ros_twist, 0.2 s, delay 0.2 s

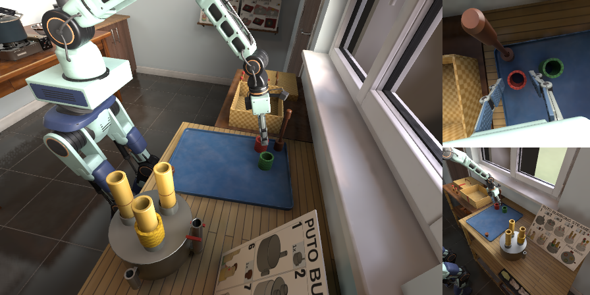R 685 50 80, 25 4 -97, 16 -99 0, 67. Base. Camera 634 -643 586, -12 75 -66, 98 20 6

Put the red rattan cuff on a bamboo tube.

twist: {linear: {x: 0.000, y: 0.000, z: -0.048}, angular: {x: 0.00, y: 0.00, z: 0.00}}
gripper: {position: 0.067}
cmd_vel: {linear: {x: 0.000, y: 0.000}, angular: {z: 0.00}}
